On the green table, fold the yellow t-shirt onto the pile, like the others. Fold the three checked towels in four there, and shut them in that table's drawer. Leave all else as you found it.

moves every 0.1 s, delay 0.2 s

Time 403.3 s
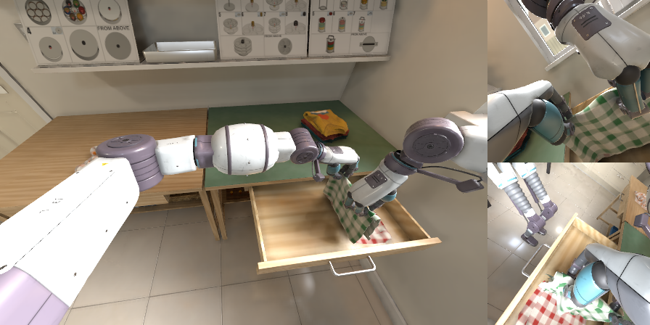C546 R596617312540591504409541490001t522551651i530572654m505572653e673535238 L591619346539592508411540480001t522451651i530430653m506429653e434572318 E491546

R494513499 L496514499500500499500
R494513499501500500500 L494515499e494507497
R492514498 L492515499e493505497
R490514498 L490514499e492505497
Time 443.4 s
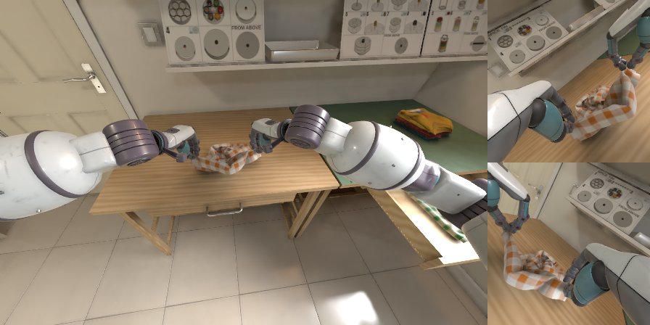C546 R514601367488596523457474586000t522552651i530571654m506571653e637586292 L453602358505596526483527405000t521446650i530434653m506431653e346562259 E491546

R503485503503500501500 L502485503503500499500
R503486503503500501500 L502486503503499499500
R502487502503500501500e504493500 L503487502503499500500
R502488502503500501500 L502487502503500500500
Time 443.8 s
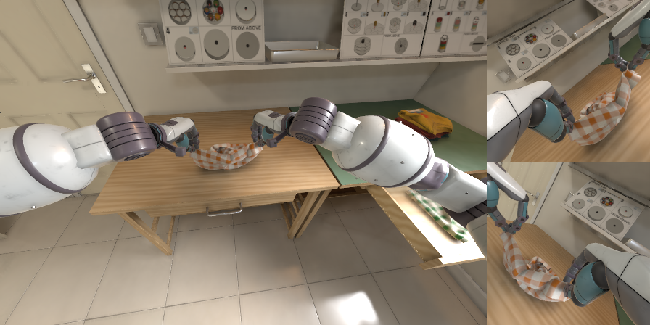C546 R515594369486595528457469585000t522552651i530571654m506571653e638584292 L454595360506595531484532407000t520446650i530434653m506431653e346560260 E491546

R503488502502500502500 L502488502503500499500
R502489502502500502500 L502489502503500499500
R502490502502500501500 L502491502502500500500
L501494501
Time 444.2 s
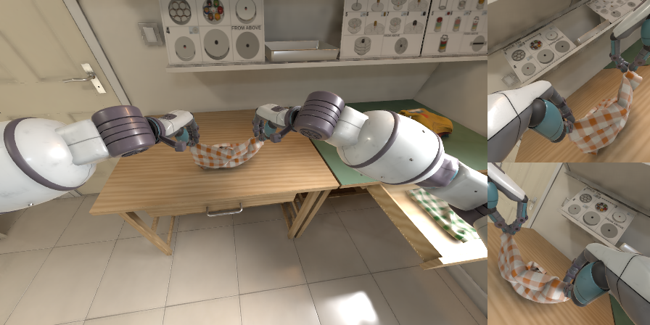C546 R516589370484593532458464584000t522552651i530571654m506571653e640582292 L455589361506593535484536408000t520445650i530434653m506431653e347559260 E491546

R501498501
hold
hold
hold
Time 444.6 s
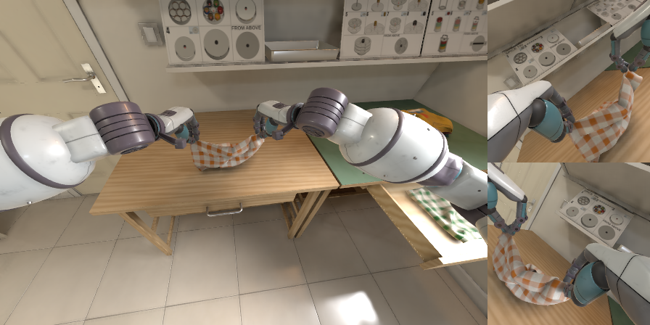C546 R516587370483593533458463583000t522552651i530571654m506571653e640581291 L456587361506593536484537408000t520445650i530434653m506431653e347558261 E491546

hold
hold
hold
hold
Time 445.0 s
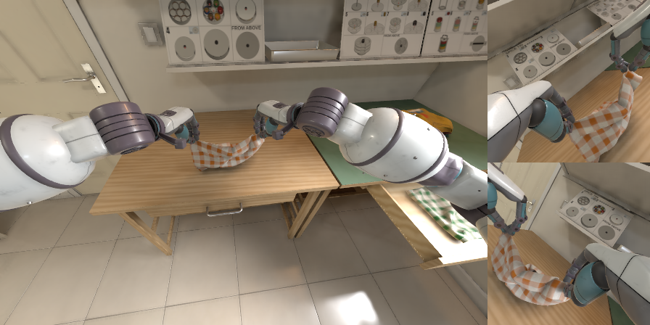C546 R516587370483593533458463583000t522552651i530571654m506571653e641581291 L456587361506593536484537408000t519445650i530434653m506432652e347558261 E491546

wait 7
R501495500501500500500 L501495500501500500500
R502490500502500501500 L502490500502500499500
R504487500502500501500 L502487500503499499500e499494501
R504487500502500501500 L502487500503499500500
R504487501502500501500 L502487501503500500500
R504486501503500501500 L503487501
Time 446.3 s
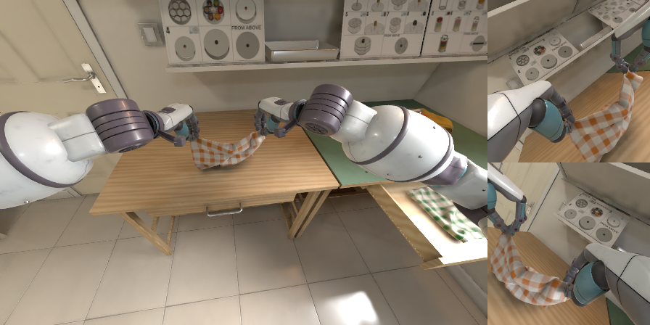C546 R517583370483592535459461582000t522552651i530571654m506571653e641580291 L456584361507592539485539409000t519445650i530434653m506432652e347557261 E491546

R504485501503500501500 L503486500502500500500
R504485500502500502500 L503485500503500500500
R504485500502500502500e505491498 L503484500503500500500
R505483501503500501500 L503483500503500499500
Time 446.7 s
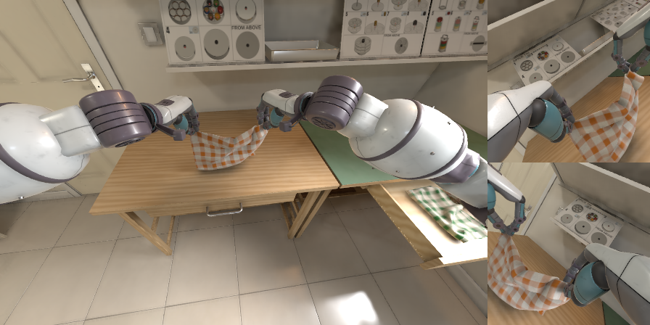C546 R519577371481590538459457581000t522552651i530571654m506571653e643578290 L458578362507590542485543411000t519445650i530434653m506432652e347555262 E491546

R506482501503500501500 L503482500504500499500
R506482500503500502500 L503482500504500500500
R505481500503500502500 L504481500503500500500e501492504
R506480500503500501500 L505480500503500499500e501491504
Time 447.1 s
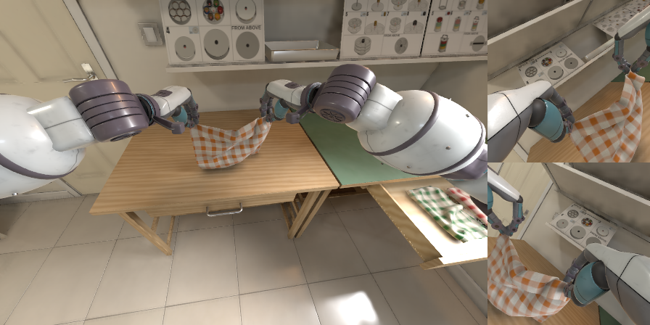C546 R521569371479588542460453579000t522552651i530571654m506571653e645574289 L459570362508588547486547413000t519445650i530434653m506432652e348554263 E491546

R505483500503500501500 L504484500503500499500t502506503i500499501m500499502
R502492500 L502492500t502504503i500501501m500501502
Lm500502502
Li500503500m500504500
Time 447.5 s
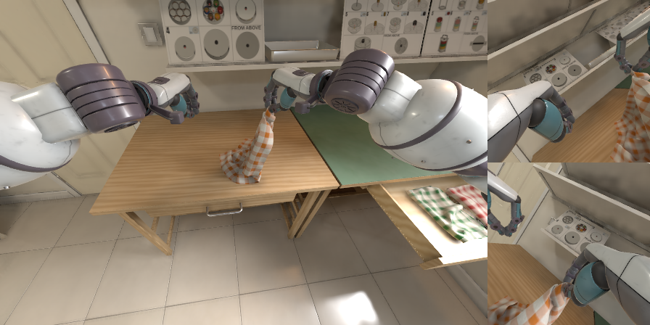C546 R523562371478586545461449577000t522552651i530571654m506571653e647571288 L460563362509586550486551415000t519445650i530434653m506432652e348551265 E491546

R500500500 Lt502496499i499503499m500502499
Lt502489496i499508497m500503498
Lt502493498i499505498m500501499
Lt501498500i500502500m500499501
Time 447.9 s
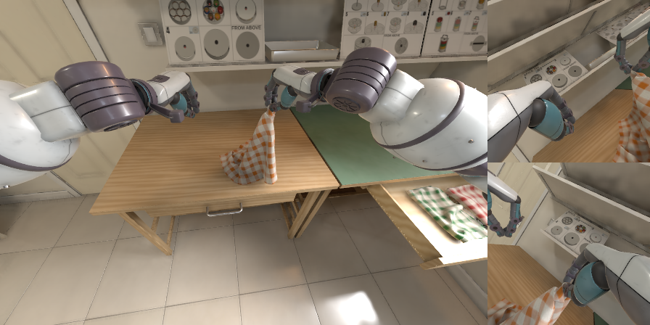C546 R523561371477586546462449577000t522552651i530571654m506571653e647571288 L461562362509586551486552416000t520449653i530435655m506434654e348551265 E491546

Lt502499500i500502499
Lm500499500
Li500503499m500501500
Lt502497499
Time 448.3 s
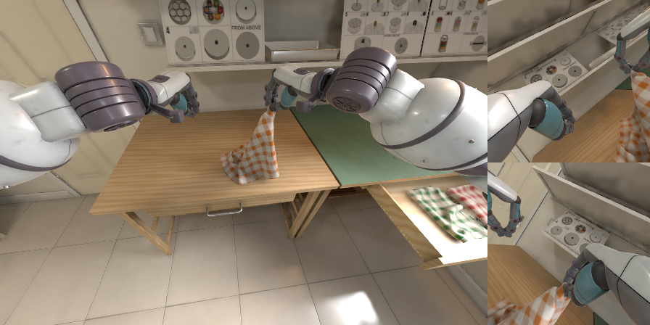C546 R523561371477586546462449577000t522552651i530571654m506571653e647571288 L461562362509586551486552416000t520448653i530434655m506434654e348551265 E491546

Lt501498499
hold
Li500502499
hold
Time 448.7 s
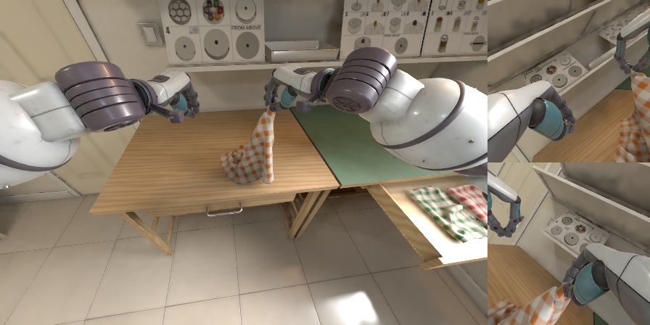C546 R523561371477586546462449577000t522552651i530571654m506571653e647571288 L461562362509586551486552416000t520448653i530435655m506435654e348551265 E491546

hold
hold
hold
hold
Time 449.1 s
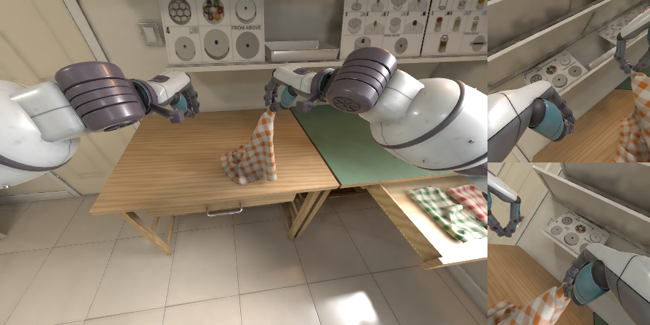C546 R523561371477586546462449577000t522552651i530571654m506571653e647571288 L461562362509586551486552416000t520449652i530435655m506435654e348551265 E491546

hold
hold
hold
hold
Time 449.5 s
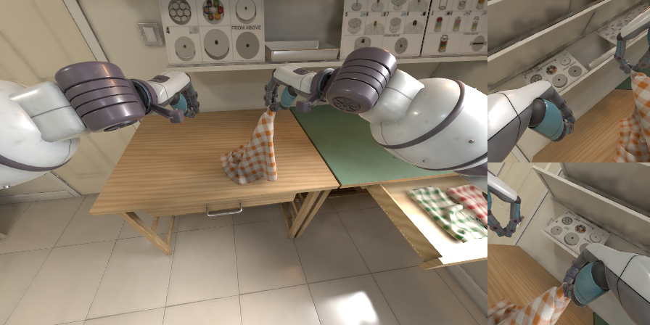C546 R523561371477586546462449577000t522552651i530571654m506571653e647571288 L461562362509586551486552416000t520449652i530435655m506435654e348551265 E491546

hold
hold
hold
hold
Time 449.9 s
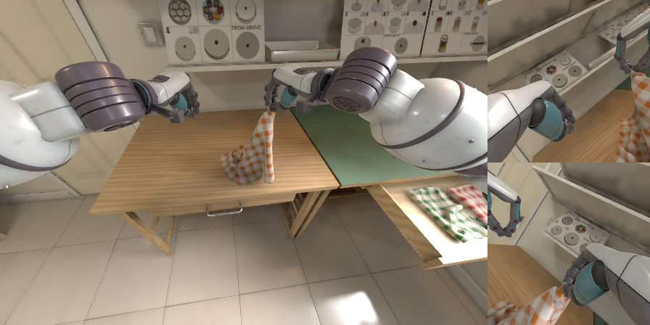C546 R523561371477586546462449577000t522552651i530571654m506571653e647571288 L461562362509586551486552416000t520449652i530435655m506435654e348551265 E491546

hold
hold
hold
hold
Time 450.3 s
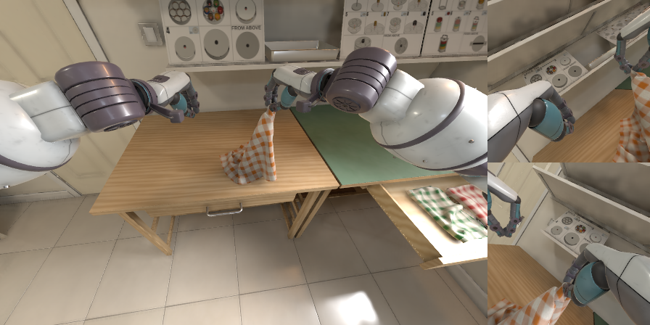C546 R523561371477586546462449577000t522552651i530571654m506571653e647571288 L461562362509586551486552416000t520449652i530435655m506435654e348551265 E491546

hold
hold
hold
hold
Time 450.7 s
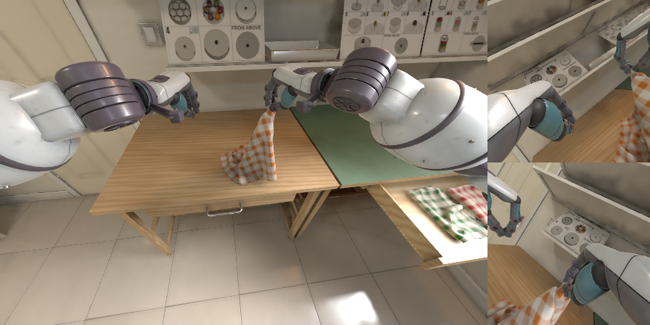C546 R523561371477586546462449577000t522552651i530571654m506571653e647571288 L461562362509586551486552416000t520449652i530435655m506435654e348551265 E491546

hold
hold
hold
hold
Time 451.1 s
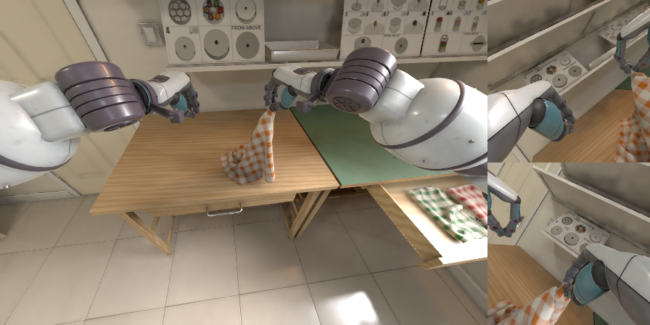C546 R523561371477586546462449577000t522552651i530571654m506571653e647571288 L461562362509586551486552416000t520449652i530435655m506435654e348551265 E491546

hold
hold
hold
hold
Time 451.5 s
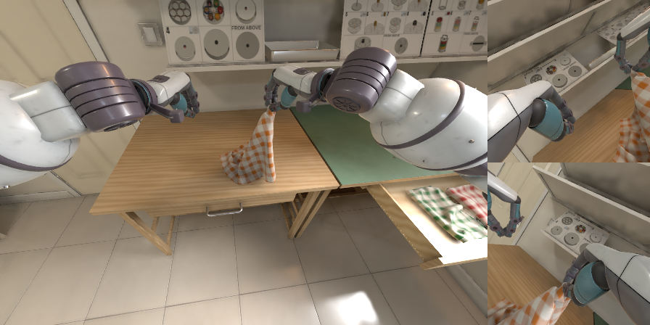C546 R523561371477586546462449577000t522552651i530571654m506571653e647571288 L461562362509586551486552416000t520449652i530435655m506435654e348551265 E491546

hold
hold
hold
hold
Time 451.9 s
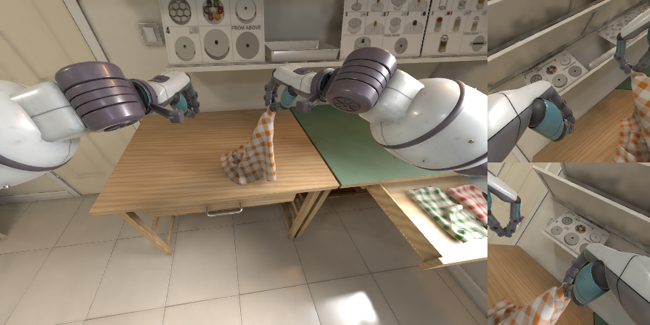C546 R523561371477586546462449577000t522552651i530571654m506571653e647571288 L461562362509586551486552416000t520449652i530435655m506435654e348551265 E491546

hold
R501504504499500500500 L502503500499500500500t501498500
R503508509 L505506500t501500500i500501500m500499500
R504510511498500499500 L506508501498500501500t501504500i500496500m500496500
R505510511 L506508502498500501500t501504500i500497500m500497500
